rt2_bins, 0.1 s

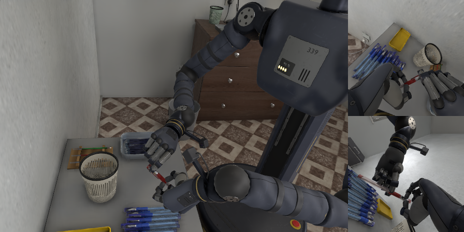R 580 -57 757, 80 12 -58, 39 62 67, 0, tips 18 36 105, 20 55 109, 7 45 64, -10 43 57, -22 41 52. L 545 -26 726, -25 -84 -48, -83 -6 55, 0, tips 18 -36 106, 19 -55 108, 6 -44 64, -10 -42 57, -22 -42 52. Camera 827 316 1263, -52 -63 -58, -81 58 10

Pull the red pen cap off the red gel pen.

0 130 125 130 128 128 128 255 128 128 128 128 128 128 128 128 128 128 128 128 128 128 128 128 128 128 128 128 128 254 128 128 128 128 128 128 128 127 127 127 127 127 128 128 128
